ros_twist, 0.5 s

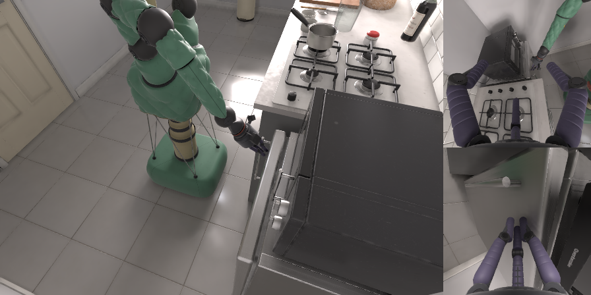R 560 -288 813, 62 17 -77, 61 52 60, 13. L 469 71 1374, 21 -89 -41, -97 -23 0, 102. Camera 612 -913 1613, -22 58 -79, 94 34 -1

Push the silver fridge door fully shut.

right_twist: {linear: {x: -0.153, y: 0.000, z: 0.084}, angular: {x: 0.00, y: 0.02, z: 0.00}}
right_gripper: {position: 0.073}
left_twist: {linear: {x: -0.001, y: 0.000, z: 0.000}, angular: {x: 0.00, y: 0.00, z: 0.00}}
left_gripper: {position: 0.102}
